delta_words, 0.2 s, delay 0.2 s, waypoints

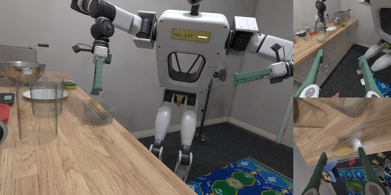R -177 173 702, 4 92 -38, -30 38 88, 110. L 390 76 765, -86 39 33, 44 24 86, 124. Camera 289, 3 25 97, 99 -12 0

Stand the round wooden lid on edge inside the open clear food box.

R right 1 down 4 near 3 tipaway 1 cw 1 tipright 2 L up 1 tipaway 0
